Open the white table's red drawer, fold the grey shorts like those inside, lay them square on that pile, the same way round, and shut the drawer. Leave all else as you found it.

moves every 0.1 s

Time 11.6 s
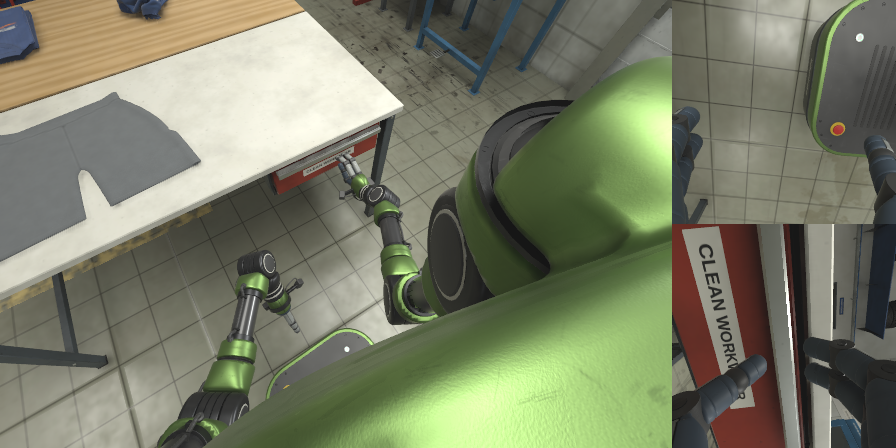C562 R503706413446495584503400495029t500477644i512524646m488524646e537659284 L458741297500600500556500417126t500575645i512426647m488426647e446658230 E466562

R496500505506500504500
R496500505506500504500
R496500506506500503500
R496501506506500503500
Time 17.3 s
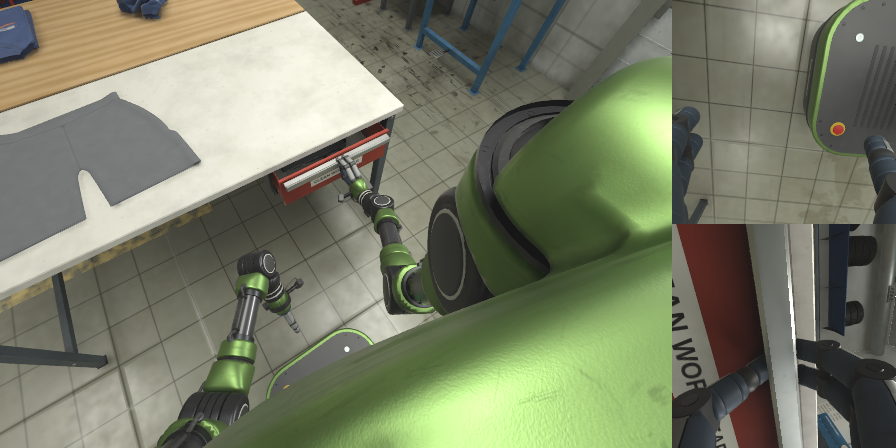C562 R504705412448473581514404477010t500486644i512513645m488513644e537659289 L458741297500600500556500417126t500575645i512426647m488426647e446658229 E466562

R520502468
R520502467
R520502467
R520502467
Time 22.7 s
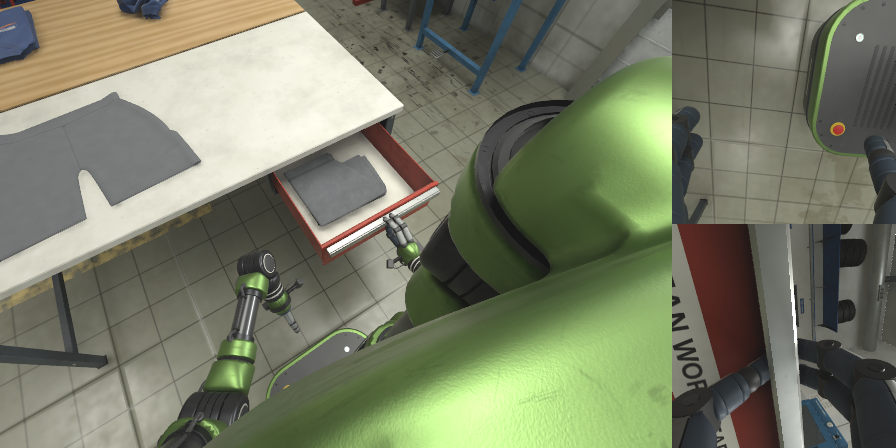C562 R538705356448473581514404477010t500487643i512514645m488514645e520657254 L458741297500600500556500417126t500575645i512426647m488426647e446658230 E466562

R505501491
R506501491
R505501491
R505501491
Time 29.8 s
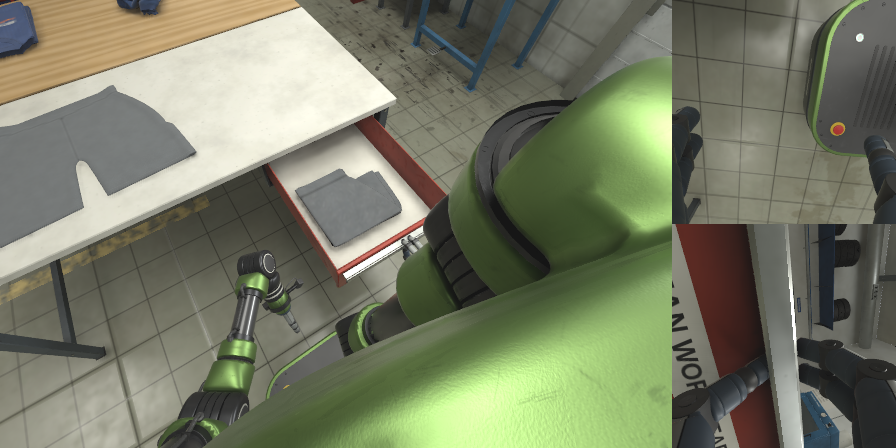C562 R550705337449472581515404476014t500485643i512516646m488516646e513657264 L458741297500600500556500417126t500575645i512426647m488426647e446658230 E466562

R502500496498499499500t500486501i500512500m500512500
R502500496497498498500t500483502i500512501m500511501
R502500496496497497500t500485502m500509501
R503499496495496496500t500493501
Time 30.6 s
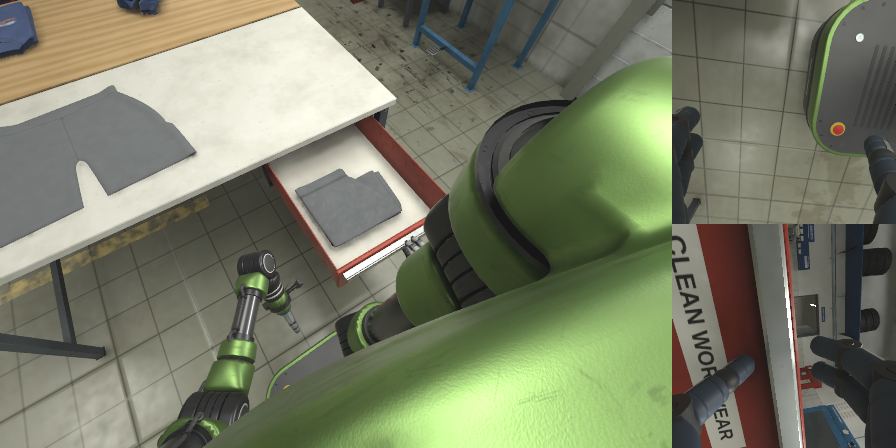C562 R552705334441487580508401489045t500467646i512529647m488529647e512657265 L458741297500600500556500417126t500575645i512426647m488426647e446658230 E466562

R510489484484491487500
R508486484484491486500
R504478486484492485500
R500472489485493486500
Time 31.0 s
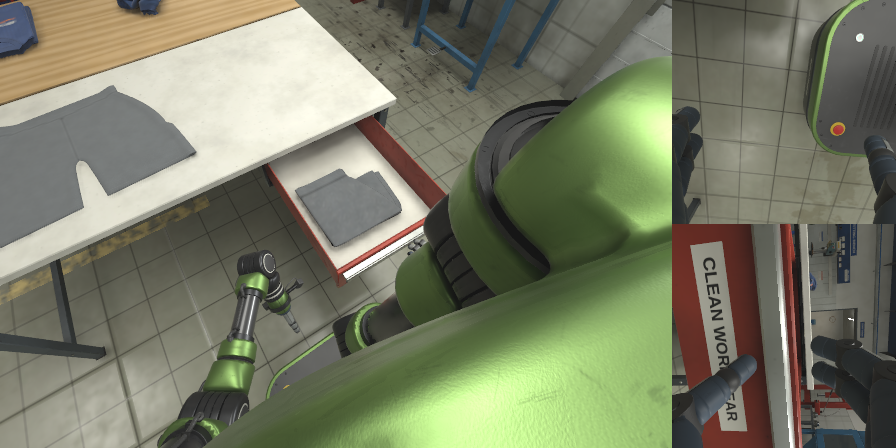C562 R554702329433513573491401510044t500469646i512530647m488530647e511656264 L458741297500600500556500417126t500575645i512426647m488426647e446658230 E466562

R499476493489496490500
R499485496
R499494498498499498500
hold
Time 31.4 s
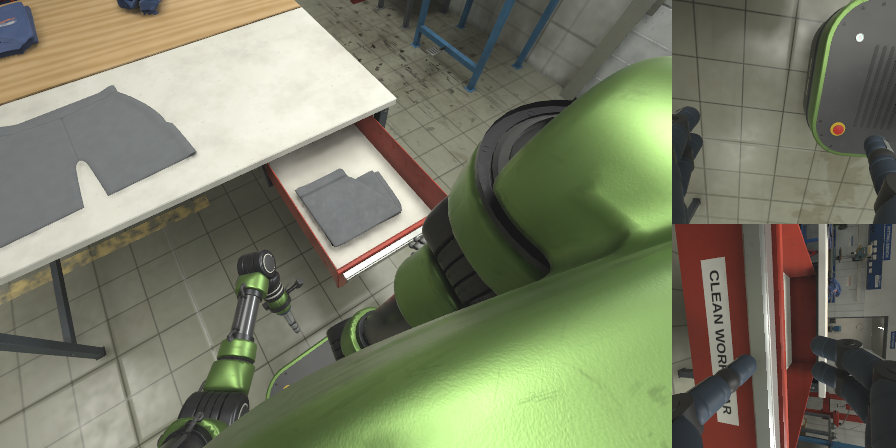C562 R554696328432526569482404519043t500469646i512530647m488530647e509655262 L458741297500600500556500417126t500575645i512426647m488426647e446658230 E466562

R500499499
hold
R500497499 L500498499
R500492499e500493500 L500492499e500493500
R500484499e500485500 L500484499e500485500
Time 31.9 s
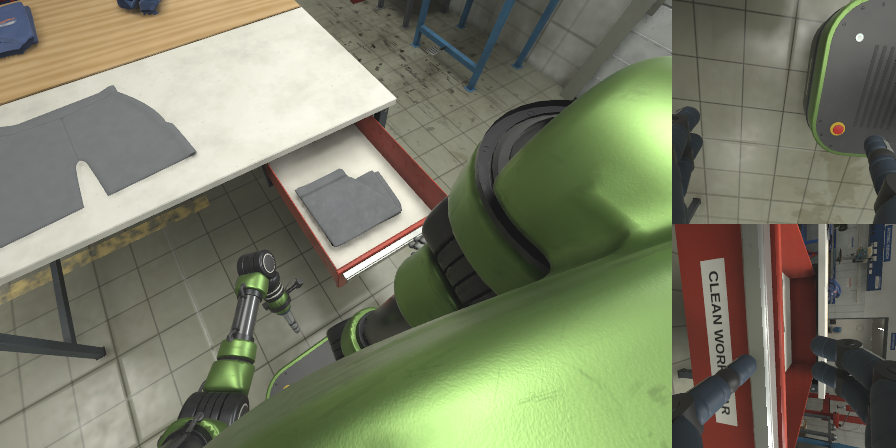C562 R554696327432527568481404519043t500469646i512530647m488530647e509655261 L458741297500600500556500417126t500575645i512426647m488426647e446658230 E466562

R500476499e500477500 L500476500e500477500
R500469499e500473500 L500469499e500474499
R500467499e500472500 L500467499e500472498
R500468499e500472500 L500468499e500472499
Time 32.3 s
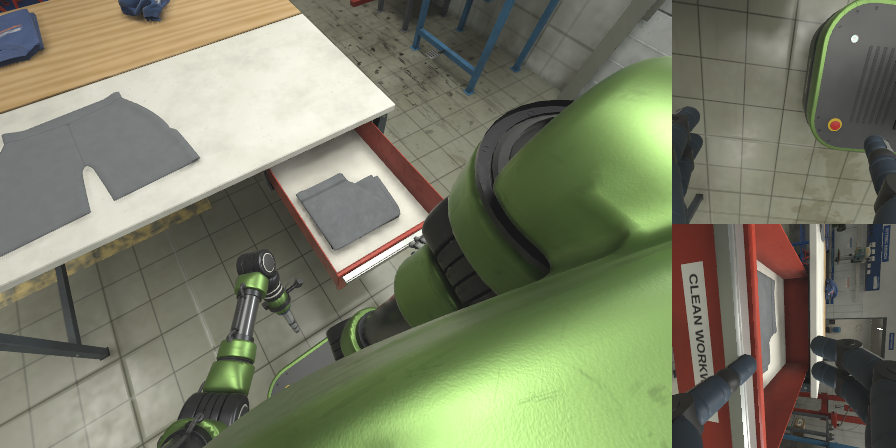C562 R554695327432526568481404519043t500469646i512530647m488530647e509654261 L458740297500600500556500417126t500575645i512426647m488426647e446657230 E466562

R500471499e500472500 L500471499e500472500
R500471499e500472500 L500471499e500472500
R501471499e500472500 L500471499e500472500
R501471499e500472500 L500471499e500472500
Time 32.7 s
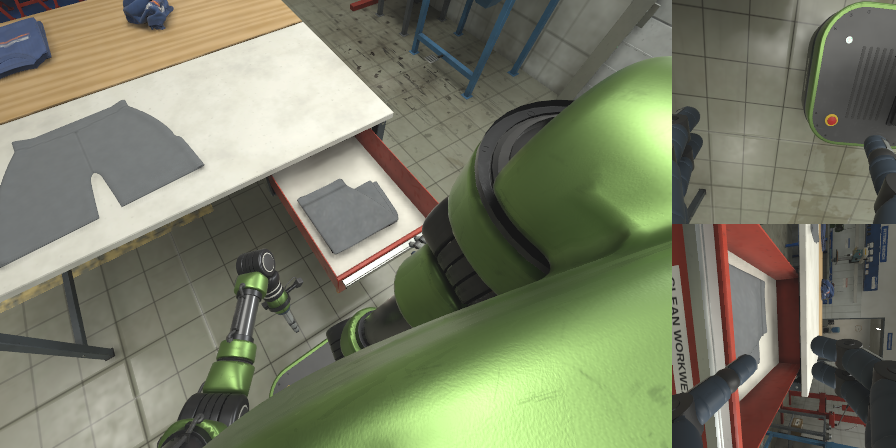C562 R554694327432527568481404519043t500469646i512530647m488530647e509655261 L458739297500600500556500417126t500575645i512426647m488426647e446658229 E466562

R501472499e500472500 L500472499e500472500
R500473499e500472500 L500473499e500472501
R500477499e500472500 L500477499e500472502
R500484499e500478500 L500484499e500477503
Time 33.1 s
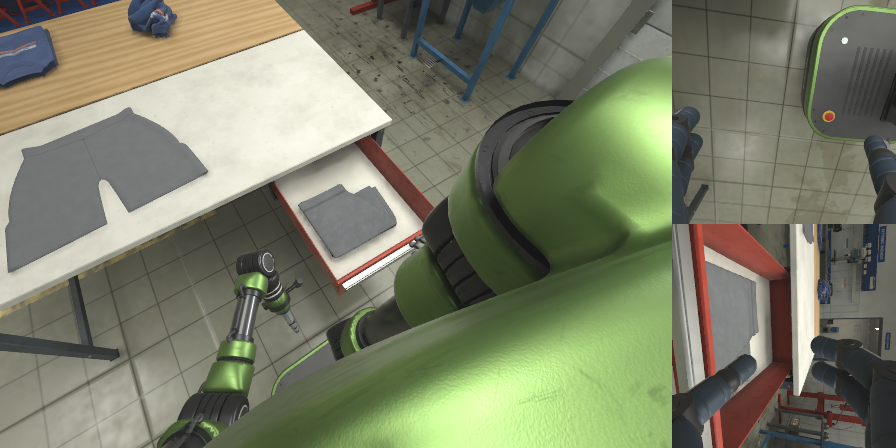C562 R554695327432526568481404519043t500469646i512530647m488530647e509655262 L458739297500600500556500417126t500575645i512426647m488426647e446658230 E466562

R500491499
hold
hold
hold
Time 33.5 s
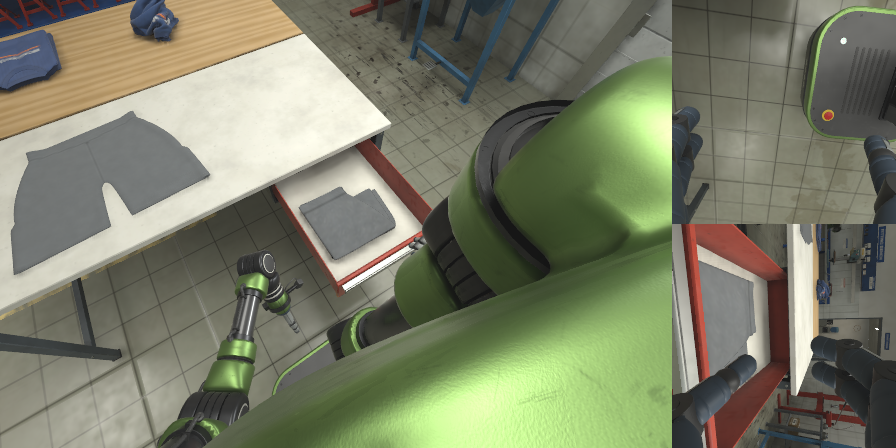C562 R554696327432526568481404519043t500469646i512530647m488530647e509655262 L458741297500600500556500417126t500575645i512426647m488426647e446658230 E466562

R499498505499501501500t500501500i500499500m500499500 L498497501500498500500t500496500i500504500m500504500
R497498513496502503500 L494496503501496501500t500488500i500512500m500512500
R492499525493503506500 L488495508501493501500t500488500i500512500m500512500
R488500536490505508500 L483494511501490501500t500489500i500511500m500511500
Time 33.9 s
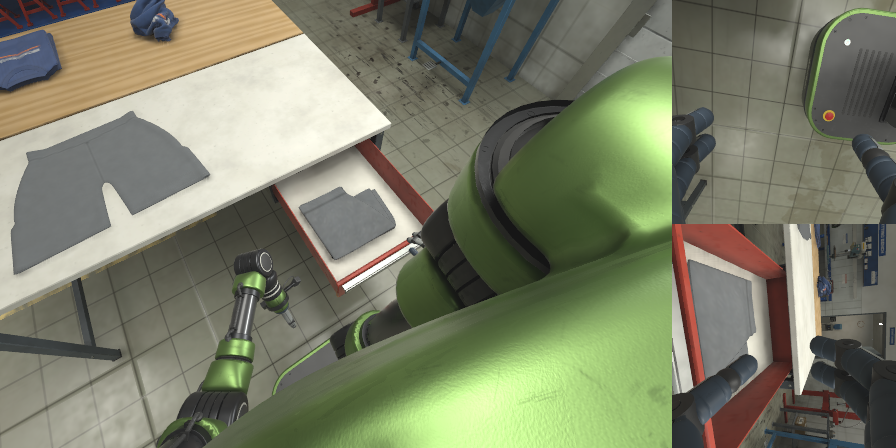C562 R553696333432527568486404524042t500470646i512529647m488529647e511656260 L455740299499600500560501420109t500564646i512438647m488438647e445658230 E466562

R480501546486506509500 L478493515501487501500t500489500i500511500m500511500
R473502553484507509500 L474492517501485502500t500489500i500511500m500511500
R465503555483508509500 L470491517502484502500t500489500i500511500m500511500
R458503553482508508500 L469490516502483502500t500489500i500511500m500511500
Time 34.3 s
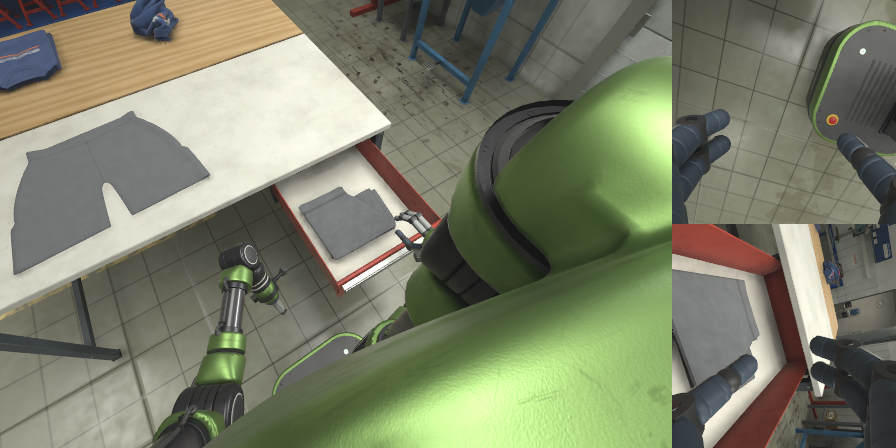C562 R544697349434532568497409541042t500470646i512529647m488529647e520657256 L447738304498600501572503431083t500551646i512450647m488450647e444658233 E466562

R452503548482508507500 L468490516502483502500t500489500i500511500m500511500
R447503543483508506500 L468490515501483502500t500489500i500511500m500511500
R443504537483508505500 L466490514501484502500t500489500i500512500m500512500
R439504532483507504500 L466490512501484502500t500488500i500512500m500512500
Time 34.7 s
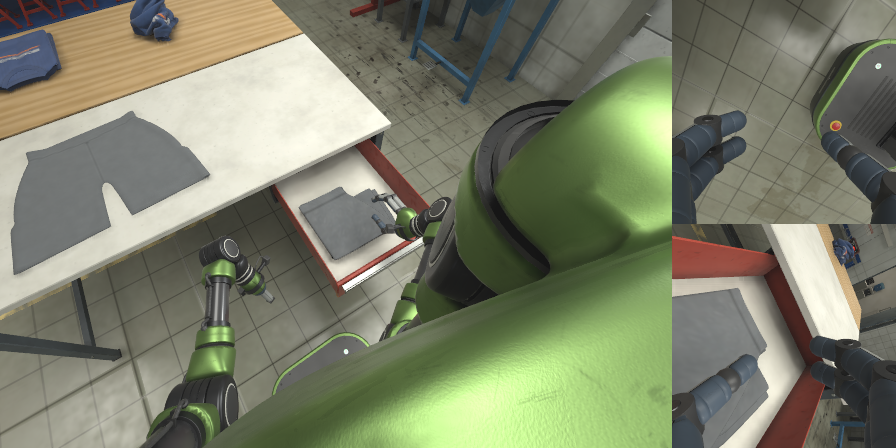C562 R527699364438542567507419558042t500470646i512529647m488529647e530659256 L436735309495600502584505445057t500538646i512464647m488464647e441657235 E466562

R436504525483507503500 L465490511501483502500t500496499i500503499m500503499
R434504519484507503500 L465489510501483501500t500485497i500512498m500512498
R432503512484507502500 L464489509501483501500t500496499i500503499m500503499
R431503506485506502500 L464489508501483501500t500486497i500511498m500511498
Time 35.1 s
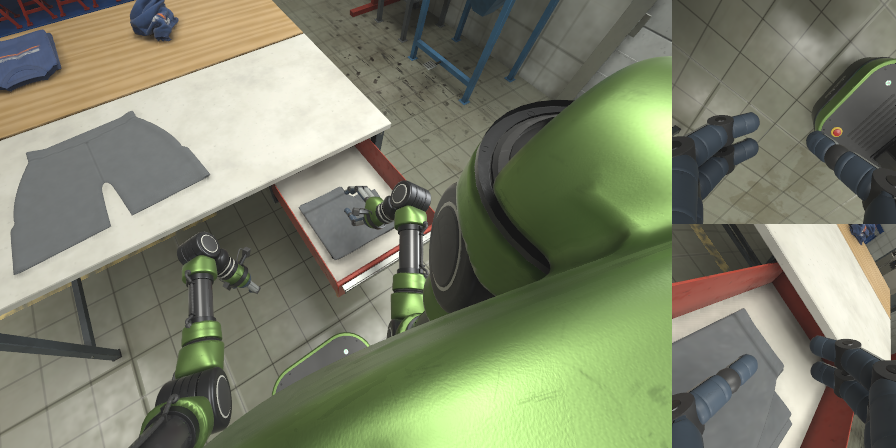C562 R509701370441551563514429569042t500470646i512529647m488529647e536660261 L426732312494600502592506460037t500527644i512472646m488472646e437656238 E466562

R431503499485506501500 L463489507501483501500t500503501i500499501m500499501
R431503494485506500500 L463489506501483501500
R432503487485506499500 L463489504501483501500t500507502
R432503482485506499500 L463489503501483501500
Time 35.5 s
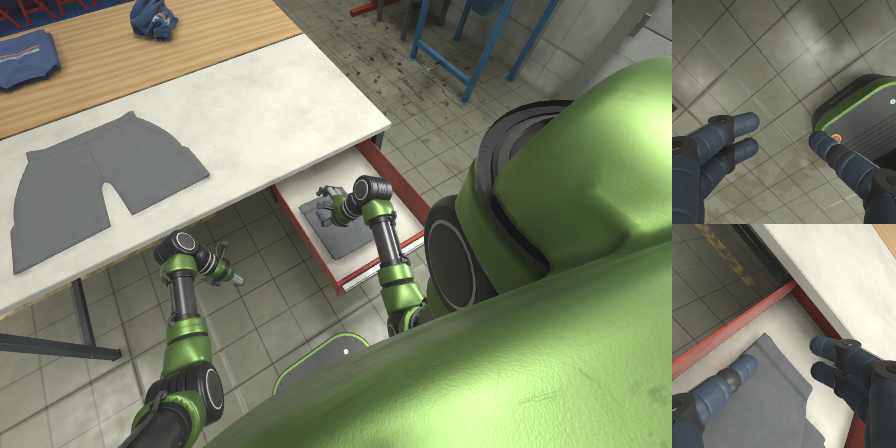C562 R484702368446562557520443580042t500470646i512529647m488529647e538660266 L413728315493600501598507481040t500529645i512472647m488472647e434655239 E466562

R434503476486505499500 L462488502500483501500
R436502471486505498500 L462488501500483501500
R439502466487504498500 L461488500500484501500
R442501462487504497500 L461488499501484501500
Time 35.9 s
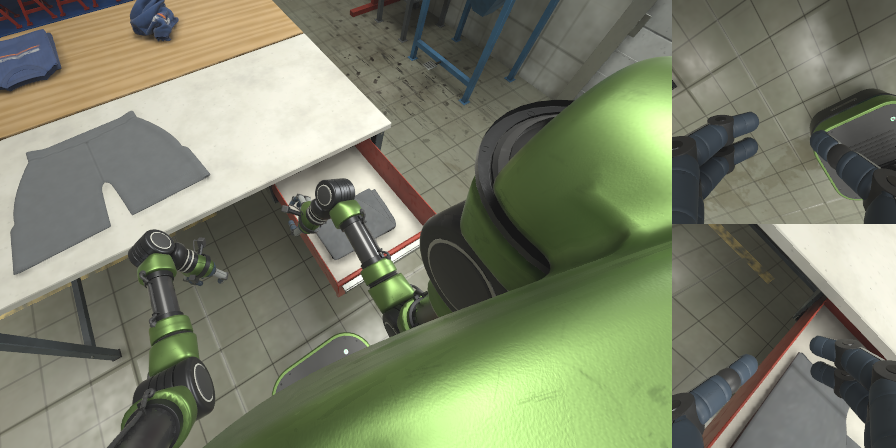C562 R464704359451572550523456586042t500470646i512529647m488529647e538660271 L401725315492600500600508499041t500530646i512472647m488472647e430654241 E466562

R445501458487504497500 L461488498501483501500
R447501455487504497500 L462488496501483500500
R451501451487504496500 L462487494500483500500
R453500448488504496500 L461487494500483500500
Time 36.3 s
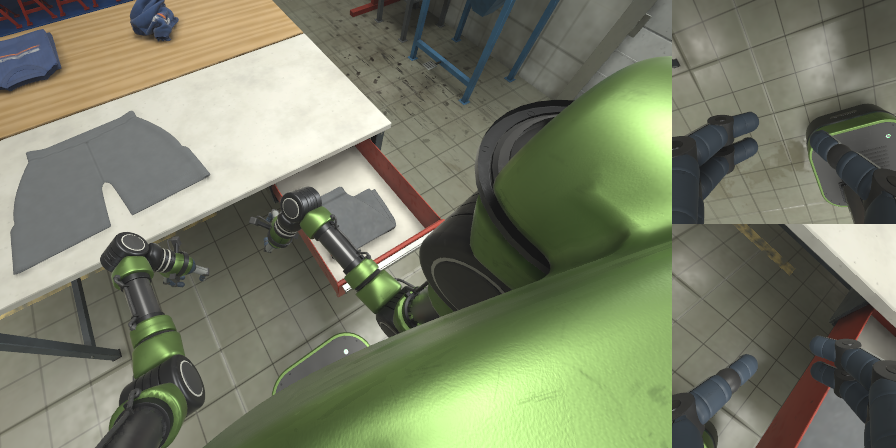C562 R447704345457580542526467591042t500470646i512529647m488529647e535660274 L388721314492600499598508518041t500530646i512472647m488472647e425653241 E466562

R457500446488504495500 L461487493500483500500
R460500443488504495500 L461487491501483500500
R464499441489504495500 L462487490501483500500
R468499439489503495500 L462486489501483500500
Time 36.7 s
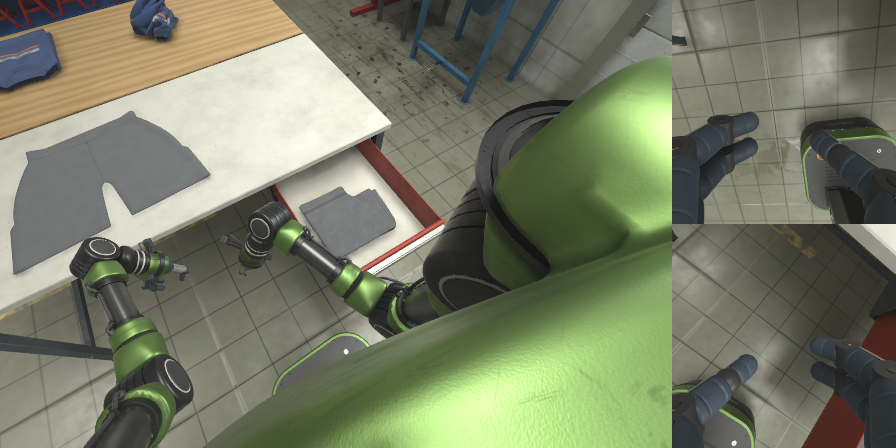C562 R434705327464587533529477593042t500470646i512529647m488529647e532660276 L376717312493600498593507536041t500530646i512472647m488472647e420651241 E466562

R471498437489503494500 L462486488501483500500
R474498436489503494500 L462486487501484499500
R478498435490503493500 L462486485501484499500
R481498434490503493500 L462486484500483499500
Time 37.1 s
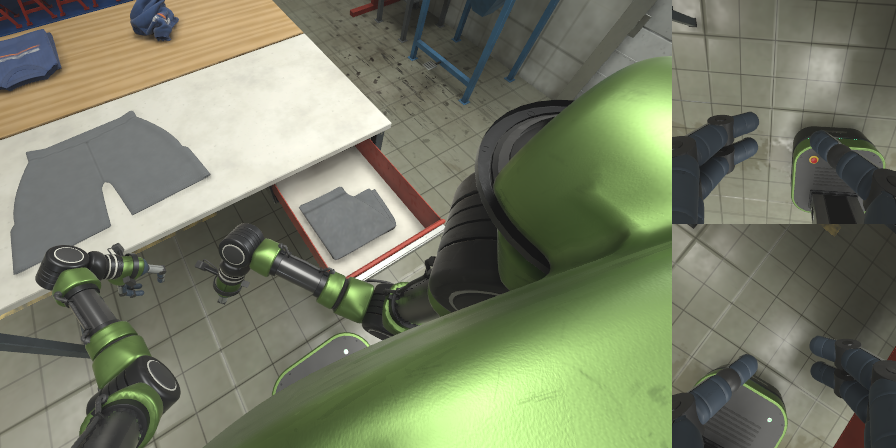C562 R426704306472593524531485594042t500470646i512529647m488529647e527660277 L363713308494600498585506553041t500530646i512472647m488472647e415650241 E466562

R484497433491503493500 L463486483500483499500
R488496432491503493500 L464486482501483499500
R491496431491502493500 L464485481501483499500
R494495431491502493500 L464485480501483499500
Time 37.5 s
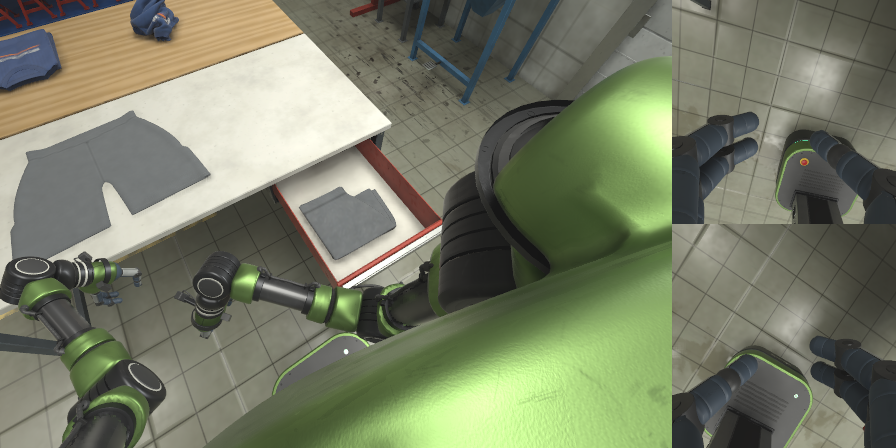C562 R422704284480597516533492594042t500470646i512529647m488529647e523659275 L351708302496600498573504568041t500530646i512472647m488472647e410648239 E466562

R498495431491502492500 L464485479501483499500
R501495432492502491500 L465485478501484499500
R504495432492502491500 L466485476501484499500
R506494433493502491500 L467485475501484499500
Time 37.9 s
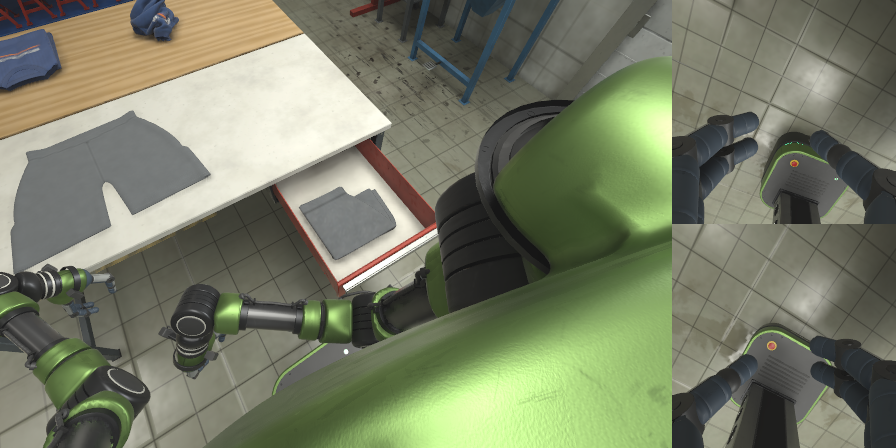C562 R422702262490599508535496594042t500470646i512529647m488529647e520659273 L340704295499600498559502580041t500530646i512472647m488472647e405646237 E466562

R509494437493502492500 L469485476501484499500
R510494444494502493500 L473486478501486499500
R510495455495502494500 L479489482501489499500
R508497467496501496500 L485492486501492500500
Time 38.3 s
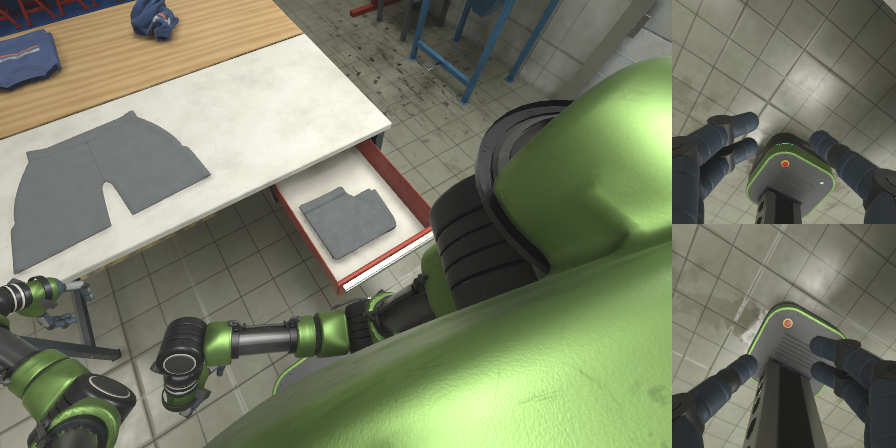C562 R425701245498600502537499593042t500470646i512529647m488529647e517658270 L331700289500600500547500588041t500530646i512472647m488472647e400645235 E466562

R506498480
L496496496
R502499496499500499500 L499497499500499500500
hold
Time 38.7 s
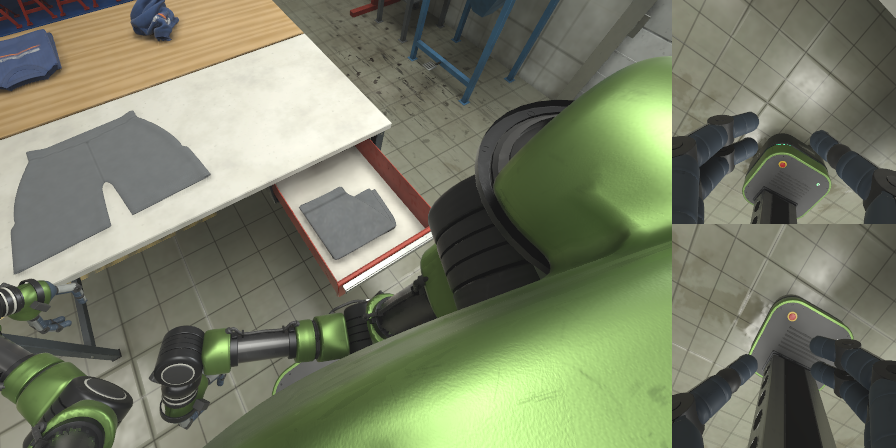C562 R425700241500600500537500593042t500470646i512529647m488529647e517658269 L329699287500600500544500590041t500530646i512472647m488472647e399645234 E466562

hold
hold
L502499499
R502499500
R503500501
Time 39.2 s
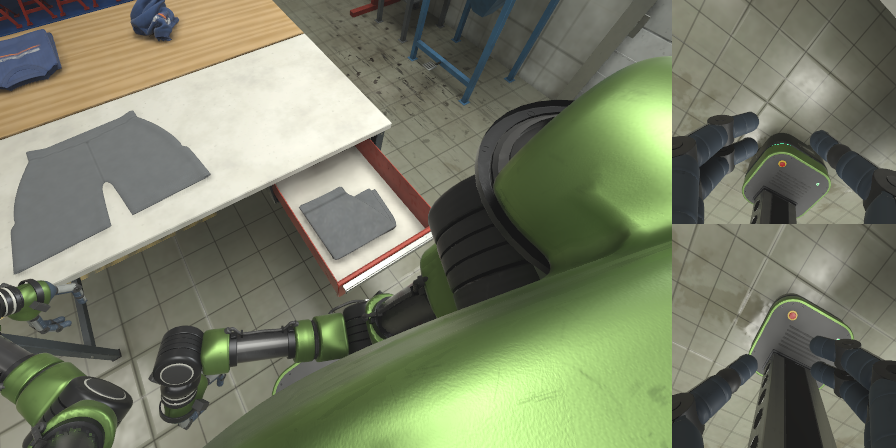C562 R426700241500600500537500593042t500470646i512529647m488529647e517658269 L329699287500600500544500590041t500530646i512472647m488472647e399645234 E466562

hold
hold
L501499500
hold
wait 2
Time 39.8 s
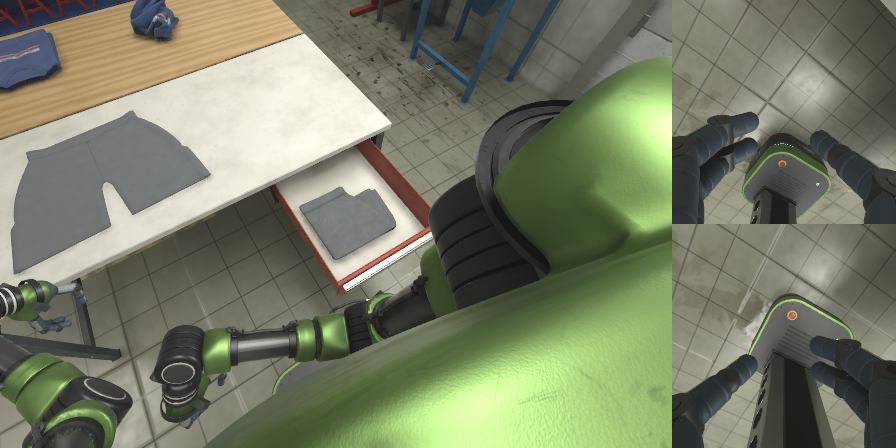C562 R426701241500600500537500593042t500470646i512529647m488529647e517658269 L329699287500600500544500590041t500530646i512472647m488472647e399644234 E466562

B501503498
B504507496
B507513493
B510518490
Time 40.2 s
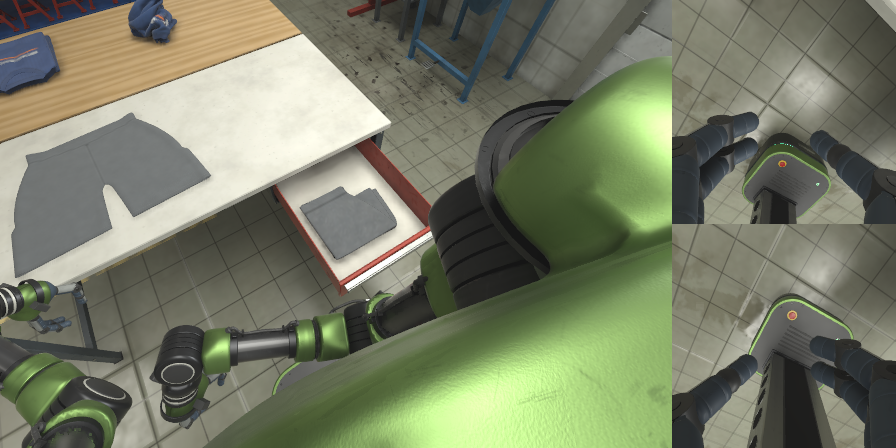C562 R425701241500600500537500593042t500470646i512529647m488529647e516658270 L328699287500600500544500590041t500530646i512472647m488472647e399644233 E466562

B512524486
B515528483
B518533481
B521537478
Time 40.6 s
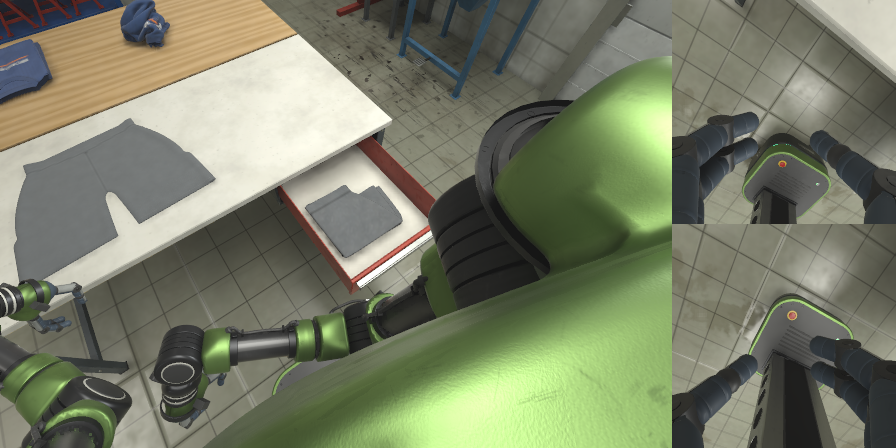C562 R425701241500600500537500593042t500470646i512529647m488529647e516658270 L329699287500600500544500590041t500530646i512472647m488472647e399644234 E466562

B523542476
B525545473
B527549471
B529552469
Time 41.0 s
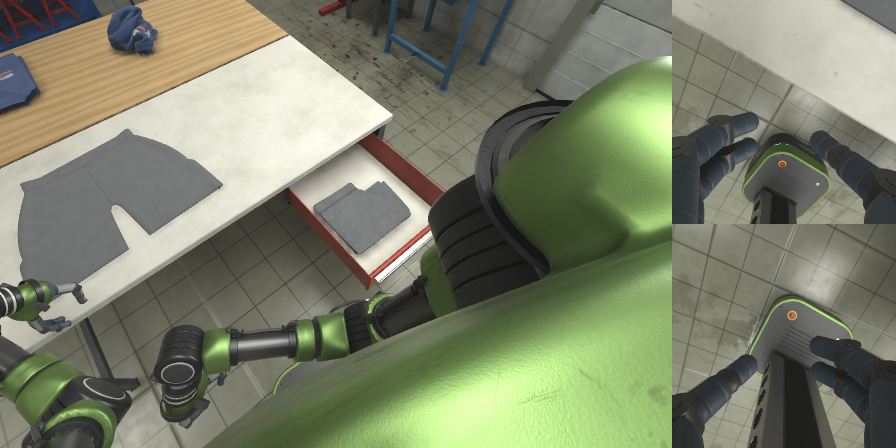C562 R425701241500600500537500593042t500470646i512529647m488529647e519658270 L329699287500600500544500590041t500530646i512472647m488472647e402644233 E466562

B531555468
B533558466
B534560464
B535562463
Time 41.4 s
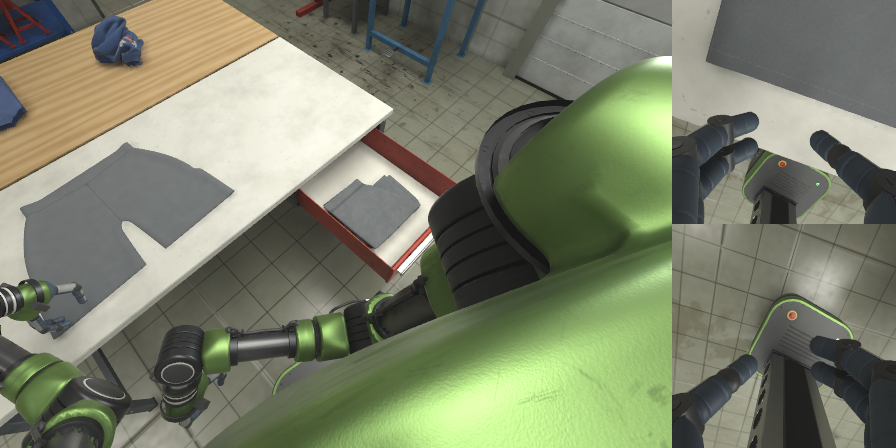C562 R426701241500600500537500593042t500470646i512529647m488529647e520658270 L329699287500600500544500590041t500530646i512472647m488472647e403644233 E466562

B536563463
B536564462
B537564462
B537565462
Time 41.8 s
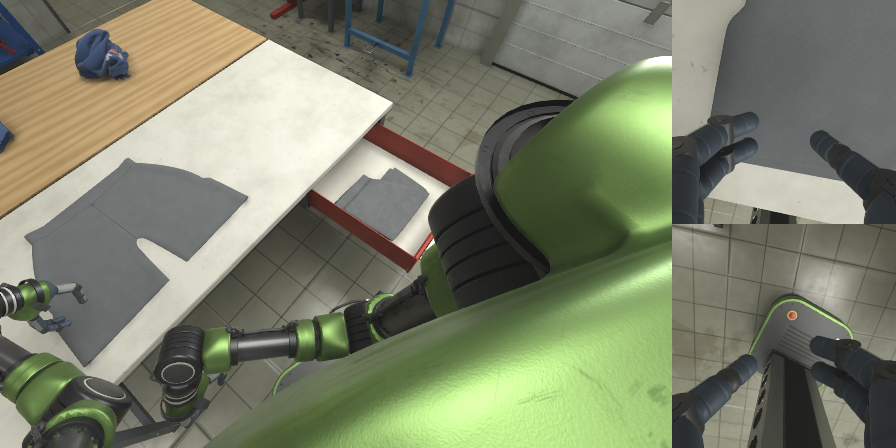C562 R426701241500600500537500593042t500470646i512529647m488529647e520658271 L329699288500600500544500590041t500530646i512472647m488472647e403644233 E466562

B537565462
B536564462
B535562463
B534561464
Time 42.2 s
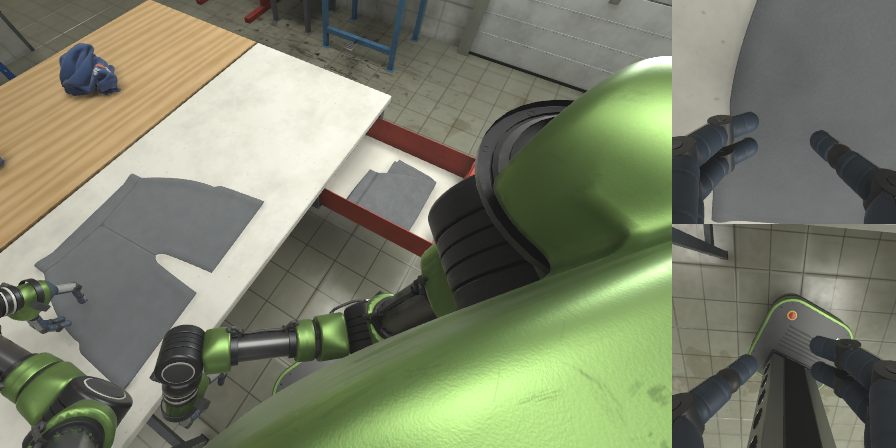C562 R426701241501600500537500593042t500470646i512529647m488529647e521658270 L329700288500600500544500590041t500530646i512472647m488472647e403644233 E466562

B533559465
B532556466
B530553468
B529551470
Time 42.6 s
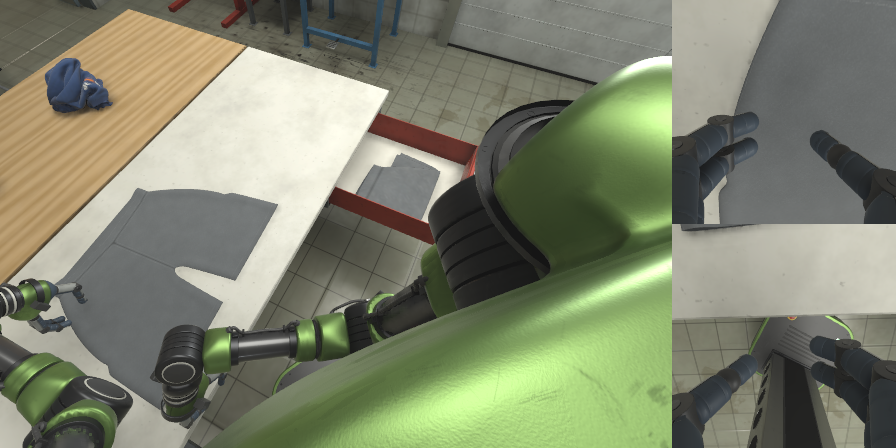C562 R426701241500600500537500593042t500470646i512529647m488529647e518658270 L330700288500600500544500590041t500530646i512472647m488472647e400644234 E466562

B527548472
B524544474
B521539477
B519535480
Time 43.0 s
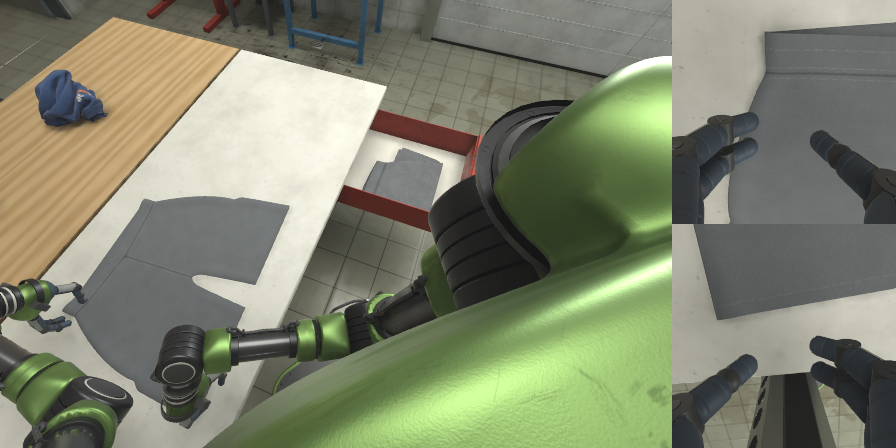C562 R427701241501600500537500593042t500470646i512529647m488529647e520658270 L330700287500600500544500590041t500530646i512472647m488472647e402645233 E466562

B517530482
B514526485
B511521488
B508516491
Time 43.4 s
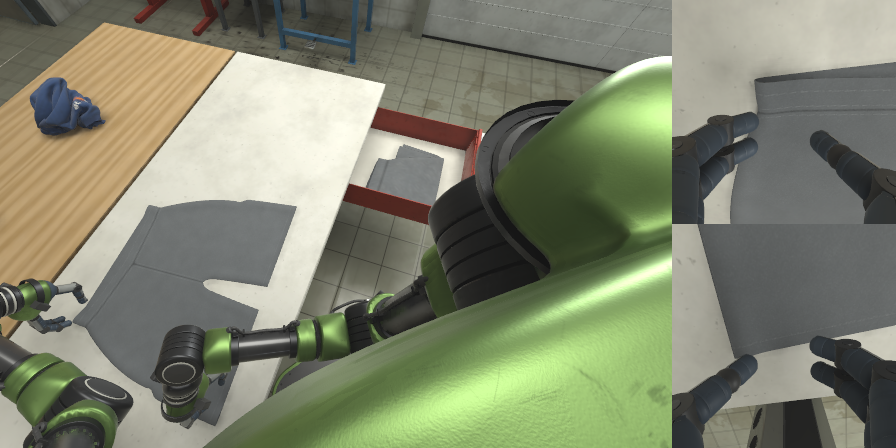C562 R426701241501600500537500593042t500470646i512529647m488529647e518658269 L330700287500600500544500590041t500530646i512472647m488472647e400645234 E466562

B505510494
B502505497
hold
hold
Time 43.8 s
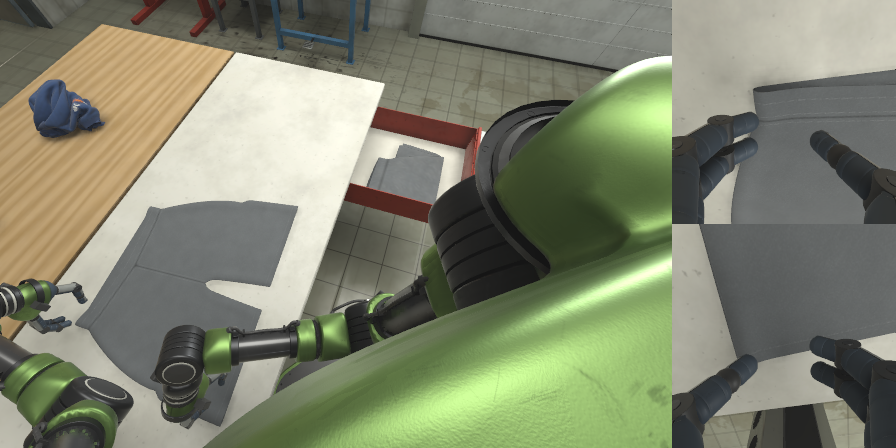C562 R426701241500600500537500593042t500470646i512529647m488529647e517658270 L330699287500600500544500590041t500530646i512472647m488472647e400645234 E466562

hold
hold
hold
E511500
